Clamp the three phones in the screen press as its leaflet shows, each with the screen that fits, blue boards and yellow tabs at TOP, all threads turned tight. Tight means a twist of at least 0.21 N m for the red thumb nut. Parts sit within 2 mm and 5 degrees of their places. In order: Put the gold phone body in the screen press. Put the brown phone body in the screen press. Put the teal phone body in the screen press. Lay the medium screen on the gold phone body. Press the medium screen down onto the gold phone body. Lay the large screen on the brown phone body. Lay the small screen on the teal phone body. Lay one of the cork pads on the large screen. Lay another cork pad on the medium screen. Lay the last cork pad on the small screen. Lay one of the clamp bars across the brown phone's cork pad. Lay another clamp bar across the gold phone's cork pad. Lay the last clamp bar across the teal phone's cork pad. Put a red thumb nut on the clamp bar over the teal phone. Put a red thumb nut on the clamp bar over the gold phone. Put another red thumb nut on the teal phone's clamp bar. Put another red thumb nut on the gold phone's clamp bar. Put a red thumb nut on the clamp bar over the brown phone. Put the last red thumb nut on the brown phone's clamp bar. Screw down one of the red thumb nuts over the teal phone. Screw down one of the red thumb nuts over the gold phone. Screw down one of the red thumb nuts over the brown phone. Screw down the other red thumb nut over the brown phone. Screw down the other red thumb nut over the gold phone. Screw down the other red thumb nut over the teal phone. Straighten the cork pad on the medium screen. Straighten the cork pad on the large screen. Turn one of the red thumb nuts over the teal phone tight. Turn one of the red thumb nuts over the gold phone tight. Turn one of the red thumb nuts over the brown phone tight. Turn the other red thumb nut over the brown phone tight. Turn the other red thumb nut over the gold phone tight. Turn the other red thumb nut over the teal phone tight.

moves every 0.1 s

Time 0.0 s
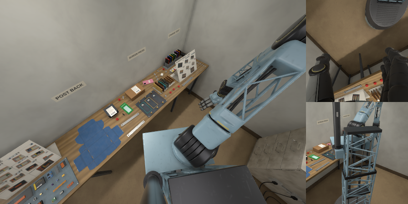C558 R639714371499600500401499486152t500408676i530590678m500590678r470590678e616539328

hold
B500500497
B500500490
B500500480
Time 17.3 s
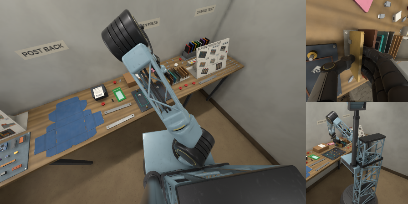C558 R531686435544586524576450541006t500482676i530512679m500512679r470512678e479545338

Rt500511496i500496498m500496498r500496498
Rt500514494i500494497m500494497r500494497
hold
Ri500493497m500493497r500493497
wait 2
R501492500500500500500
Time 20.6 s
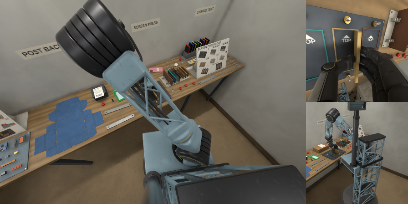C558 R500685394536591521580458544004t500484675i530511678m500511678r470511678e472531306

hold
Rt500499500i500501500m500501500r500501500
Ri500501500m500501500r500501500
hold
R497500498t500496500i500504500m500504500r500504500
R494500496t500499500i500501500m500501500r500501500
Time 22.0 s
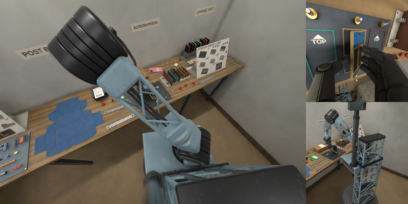C558 R494688390537591521579458544027t500472675i530522678m500522678r470522678e467534303

R496506498i500505500r500505500
R504502502t500496500
R506500503t500499500m500501500
Rt500502500
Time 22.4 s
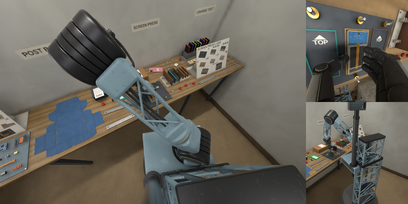C558 R494690390537591521579458544038t500465676i530526678m500526678r470527678e466535304

R498501499t500504500
R495502497t500505500
R493501496
R493500496t500503500
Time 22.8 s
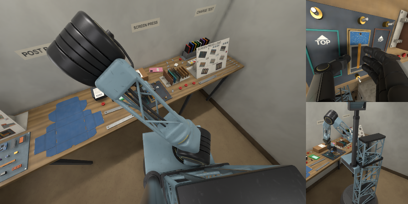C558 R492690389537591521579458544033t500470675i530527678m500526678r470527678e466536303

R496499497
R498497499
R498491499
R499486499
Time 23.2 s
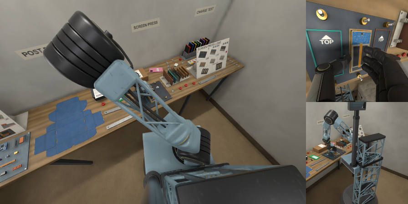C558 R491688388537591521579458544032t500471675i530527678m500526678r470527678e466535301

R500485499
R500487500
R499492500
hold
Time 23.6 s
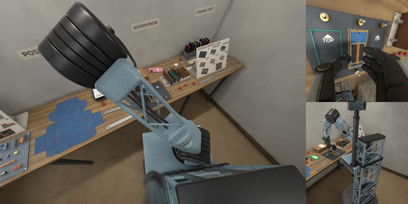C558 R490683388537591521579458544032t500471675i530527678m500526678r470527678e469531299

hold
hold
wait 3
R502487501
R505476505i500499500m500499500r500499500e519484497
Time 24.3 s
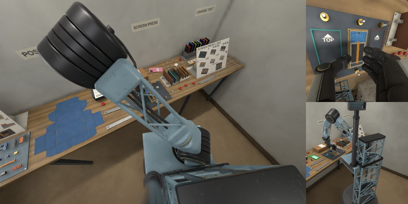C558 R491681388537591521579458544032t500471675i530527678m500526678r470527678e470530297

R518479518499500503500t500501500m500499500e521487511
R532490533497501504500t500504499i500498500m500498500r500498500e513498524
R538496540497501504500t500502500i500498500r500498500e507506531
R539497541498500504500i500499500m500499500r500499500e505509532
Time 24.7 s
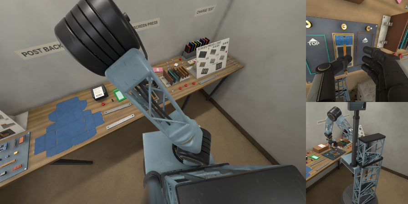C558 R502675400533593518581463545028t500473675i530525678m500525678r470525678e476528306

R540497540498500505500t500505499i500497500m500497500r500497500e505510533
R539498540498500505500t500501500m500498500r500498500e506512534
R538497540498500504500t500499500i500501500m500501500r500501500e505514534
R537497538498500504500t500502500i500499500m500499500r500499500e508514535
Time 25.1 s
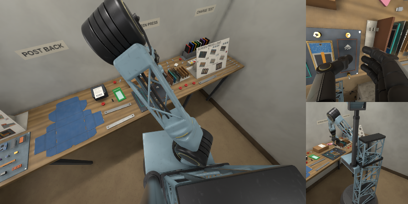C558 R518674417527595514584470546025t500475675i530523678m500523678r470523678e478534321

R537498538498500504500t500501501i500498500m500498500r500498500e514512536
R537498538498500504500t500503501i500496500m500496500r500496500e522510537
R535498536499500504500t500503500i500496500m500496500r500496500e527507535
R531497532499500504500t500501500i500499500m500500501r500499500e526506531
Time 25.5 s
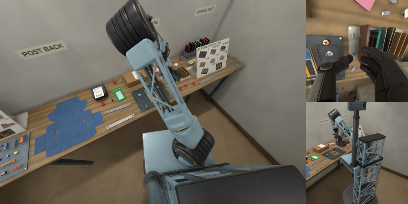C558 R534674434521597510585477546020t500477676i530520678m500520678r470520678e487539337

R520498520t500505498i500498499m500498499r500498499
Rt500502500i500499500m500498500r500499500
R500499500t500502500
Rt500505498i500497499m500497499r500497499
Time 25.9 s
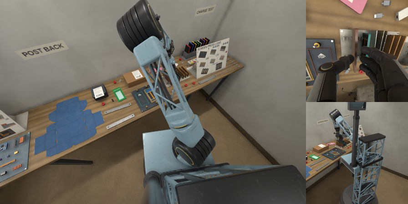C558 R539673439519598510586479547015t500480675i530519678m500519678r470519678e491540343

Rt500499501i500501501m500500501r500501501
Rt500499500i500501500m500500501r500501500
Rt500502500i500499500m500499500r500499500
Rt500498501i500501500m500499500r500501500
Rt500502500i500499500m500498499r500499500
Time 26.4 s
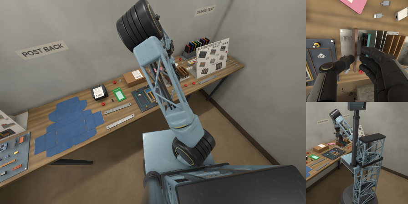C558 R539673439519598510586479547013t500481675i530518678m500517678r470519678e491540342

Rt500498501m500501500
R500501500
R500508500500499501500
R500516500
R500518500
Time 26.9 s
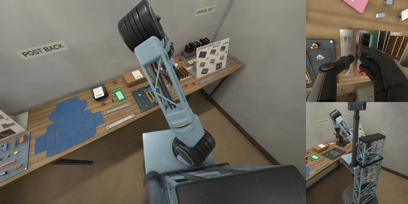C558 R539678439518598510586480547015t500480676i530518678m500518678r470518678e492541344

R499514500
R500511500
R500510500t500501500m500499500
R500507500t500504500i500497500m500496500r500497500
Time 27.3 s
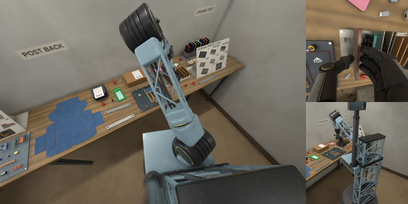C558 R539683439518598510586480547014t500480676i530518678m500518678r470518678e491544346

Rt500505500i500496500m500495500
R500500500t500505500m500495500r500496500
Rt500505500i500496500m500495500r500496500
Rt500505500i500496500m500495500r500496500
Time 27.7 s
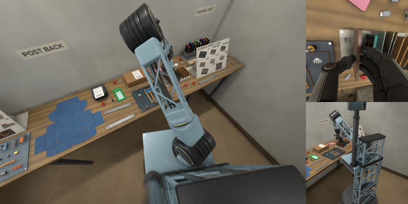C558 R539683439518598510586480547004t500485676i530513678m500513678r470514678e492544347

Rt500499500i500496500m500499500r500496500
Ri500501500m500500499r500496500
Rt500505498i500499500m500497499r500499500
Rt500511496i500497499m500494498r500498499
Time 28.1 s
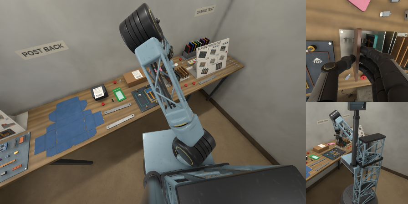C558 R539683439518598510586480547005t500484676i530513678m500512678r470512678e491544347

Rt500516494i500494498m500492498r500496498
Ri500494497m500492497r500495497
Ri500493497r500494497
Rm500491496
Rm500491497
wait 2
R500492500
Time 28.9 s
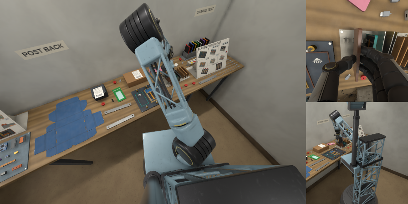C558 R539683439518598510586480547001t500487676i530512678m500512678r470512678e492544347

R500484500
R501477499
R499475496500500499500
R491481482502500496500e496481474
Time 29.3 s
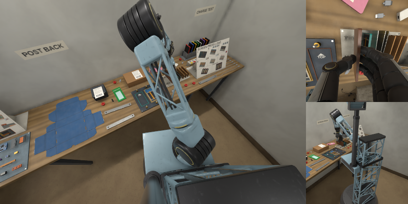C558 R538673437519598511585478547001t500487676i530512678m500511678r470512677e492540342

R481490465504500492500e492476462
R476497456505500490500e487477457
R475502454505500490500e481484458
R476509456504500492500e473495462
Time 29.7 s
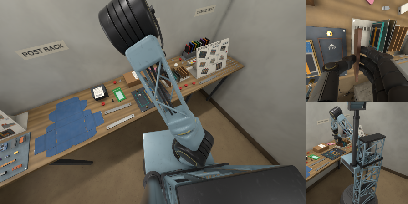C558 R528673419531593518581464545001t500487676i530512678m500511678r470512677e487530325

R477513459503500493500e468504466
R481516465e471507475
R486516473501500498500e479507484
R493510485e489504492
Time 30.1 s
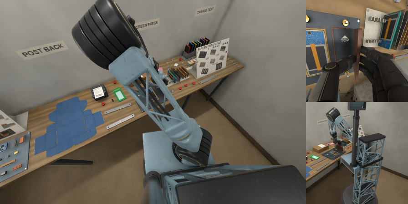C558 R521679406536591521579458544001t500487676i530512678m500511678r470512677e476532314

R497503495e497502498
Re501500501
hold
hold
hold
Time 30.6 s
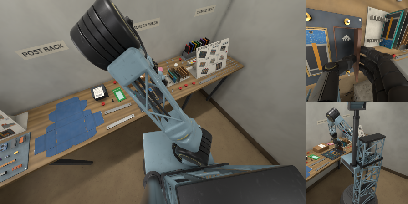C558 R521679405536591521579458544001t500487676i530512678m500511678r470512677e475532313

hold
R502504500
R503507501499501499500
R502507501
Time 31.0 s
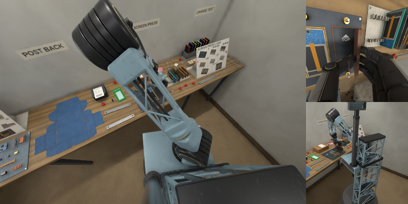C558 R522681406537591520579458544001t500487676i530512678m500511678r470512677e474534315

R500505500500500500500t500509496i500496498m500493497r500496498
Rt500503499i500498500m500498499r500499500
R500501500t500499500i500501500m500501500r500501500
hold
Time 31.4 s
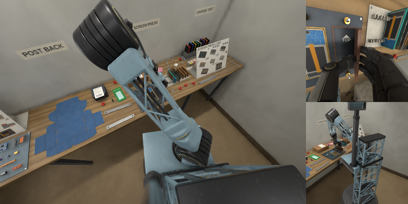C558 R522683406537591520579458544004t500485676i530513678m500513679r470513678e474534316

R500500500t500499500i500501500m500501500r500501500
Ri500501500m500501500r500501500
Rt500498500i500503500m500503500r500503500
Rt500497500
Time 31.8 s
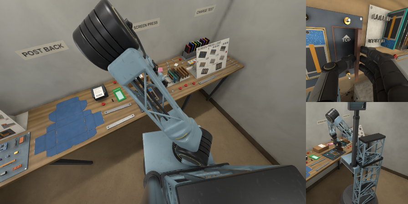C558 R522683406537591520579458544006t500484676i530514678m500514679r470514678e474534316

Ri500501500r500501500
Rt500499500
hold
R498501498t500497500i500503500m500504500r500503500
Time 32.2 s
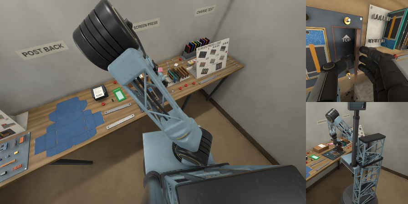C558 R522683405537591520579458544011t500482676i530515678m500516679r470515678e474534316

R495503497t500498499i500501500m500501499r500501500
R493504496t500496499i500504500m500504499r500504500
R493504496t500499500i500501500m500501500r500501500
R494505496t500496500i500505500m500504500r500504500
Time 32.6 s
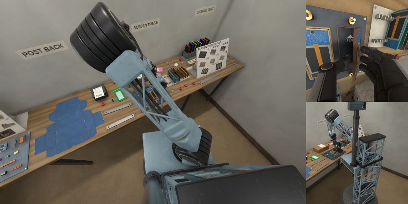C558 R519684404537591520579458544017t500478676i530518678m500519678r470518678e472535315

R494505497i500503500m500502500
R495506498t500493500i500506500m500505500r500506500
R495506497t500497499i500502500m500502500r500502500
R491509495t500494499i500504500m500504500r500504500
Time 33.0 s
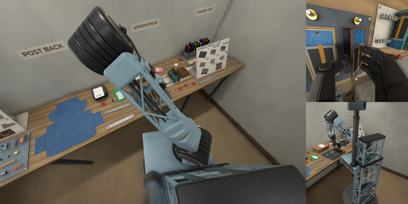C558 R516687402537591520579458544027t500473676i530523678m500523678r470523678e470537314

R489511494t500495499i500504500m500504500r500504500
R495508497
R503502502t500498500i500502500
R506500503t500501500
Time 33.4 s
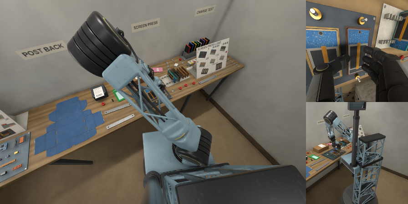C558 R515690402537591520579458544035t500468675i530527678m500526678r470527678e468539315

R502500501t500502500
R498501498t500503500
R495502497t500503501
R494502497
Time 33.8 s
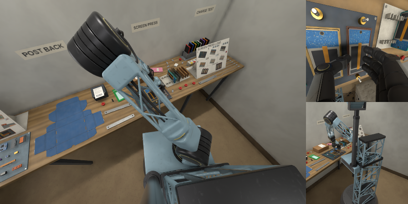C558 R514691401537591520579458544032t500471676i530527678m500527678r470527678e468539315

R494501496t500501500
R495499497
R497496498
R499491499
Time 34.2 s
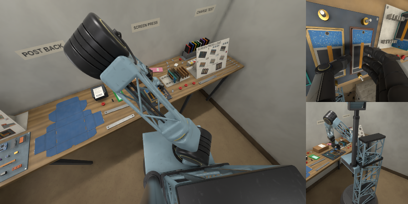C558 R512690400537591520579458544032t500472676i530527678m500527678r470527678e467539313

R500487499
R499485500
R499487500
R499492500
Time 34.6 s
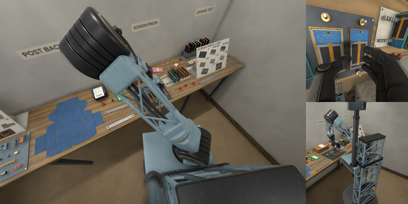C558 R512684400537591520579458544032t500472675i530527678m500527678r470527678e468536309

hold
R500500500
hold
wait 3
R502486501
